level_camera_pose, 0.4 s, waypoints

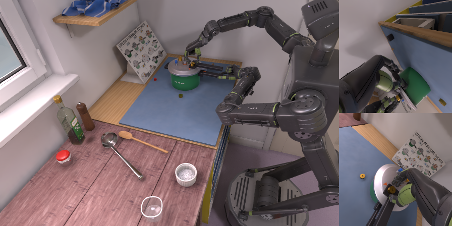R 88 684 1200, 1 100 1, -95 1 31, 29, tips 15 24 124, 24 69 125, 7 69 125, -10 41 64, -22 40 58. L 248 763 1142, -89 30 34, -42 -27 -87, 23, tips 15 -27 124, 24 -64 125, 6 -67 125, -10 -43 56, -22 -42 51. Base. Camera 877, -5 67 74, 100 7 0
R522671550501600501405501531029t500500500i500500500m500500500r500500500l500500500 L562691536411530534458473413023t500500500i500500500m500500500r500500500l500500500 B500500500

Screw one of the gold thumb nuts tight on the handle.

R522671550500600501406500465029t500501500r500499502l501500501 L562690535411530534459474413008t500489497i499504499m500510497
